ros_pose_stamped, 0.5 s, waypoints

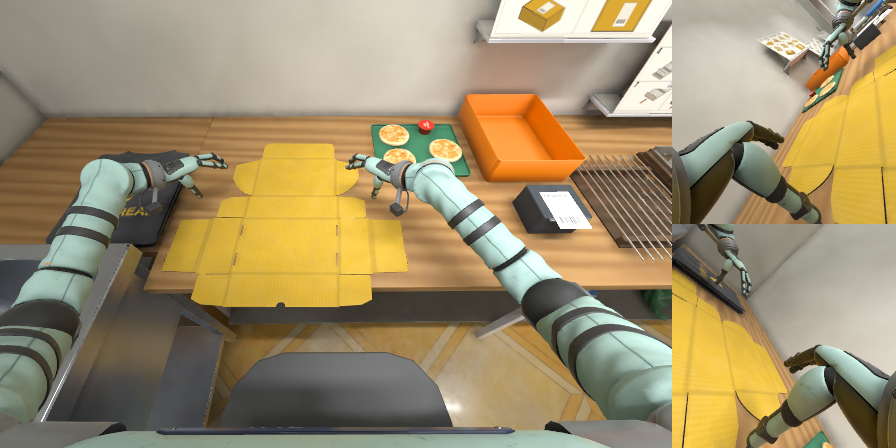R 578 -67 922, 32 32 -89, 63 63 46, 81, tips 13 -10 103, 18 89 104, 3 90 105. L 581 318 922, 32 -32 -89, -63 63 -46, 81, tips 13 10 103, 18 -89 104, 3 -90 105. Base. Head 0 52. Camera 101 1 1425, 56 0 -83, 0 -100 0
right_pose: {position: {x: 0.5784, y: -0.0671, z: 0.9220}, orientation: {x: 0.369, y: 0.900, z: 0.217, w: 0.089}}
right_gripper: {position: 0.0806}
right_thumb: {thumb_x: 0.0127, thumb_y: -0.0105, thumb_z: 0.1033}
right_index: {index_x: 0.0178, index_y: 0.0891, index_z: 0.1042}
right_middle: {middle_x: 0.0034, middle_y: 0.0897, middle_z: 0.1052}
left_pose: {position: {x: 0.5810, y: 0.3178, z: 0.9222}, orientation: {x: -0.374, y: 0.897, z: -0.217, w: 0.089}}
left_gripper: {position: 0.0806}
left_thumb: {thumb_x: 0.0127, thumb_y: 0.0103, thumb_z: 0.1033}
left_index: {index_x: 0.0178, index_y: -0.0890, index_z: 0.1043}
left_middle: {middle_x: 0.0035, middle_y: -0.0895, middle_z: 0.1053}
base: {forward: 0.0000, left: 0.0000, turn_left: 0.000}
head: {pan: -0.002, tilt: 0.906}

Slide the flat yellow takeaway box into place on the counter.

right_pose: {position: {x: 0.5745, y: -0.0655, z: 0.8619}, orientation: {x: 0.369, y: 0.900, z: 0.217, w: 0.089}}
right_thumb: {thumb_x: 0.0126, thumb_y: -0.0103, thumb_z: 0.1033}
right_index: {index_x: 0.0178, index_y: 0.0890, index_z: 0.1043}
right_middle: {middle_x: 0.0034, middle_y: 0.0896, middle_z: 0.1053}
left_pose: {position: {x: 0.5771, y: 0.3165, z: 0.8609}, orientation: {x: -0.374, y: 0.897, z: -0.217, w: 0.089}}
base: {forward: 0.0007, left: -0.0006, turn_left: 0.002}
